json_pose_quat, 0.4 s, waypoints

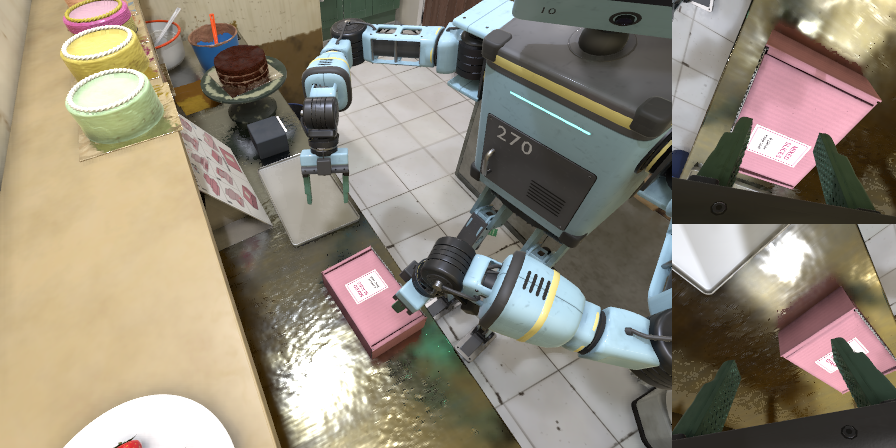R 479 -263 1010, 23 33 -91, -82 58 0, 80. L 488 47 976, 4 -27 -96, 99 14 1, 54. Base. Camera 773 259 1682, -31 -52 -79, -82 57 -6
{"right": {"position": [0.479, -0.263, 1.010], "rotation": [0.182, -0.450, 0.869, 0.097], "gripper": 0.080}, "left": {"position": [0.488, 0.047, 0.976], "rotation": [0.107, 0.650, 0.747, -0.090], "gripper": 0.054}, "base": [0.000, 0.000, 0.000]}

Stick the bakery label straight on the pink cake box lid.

{"right": {"position": [0.479, -0.263, 1.009]}, "left": {"position": [0.488, 0.135, 1.000], "rotation": [0.121, 0.585, 0.797, -0.089], "gripper": 0.075}}
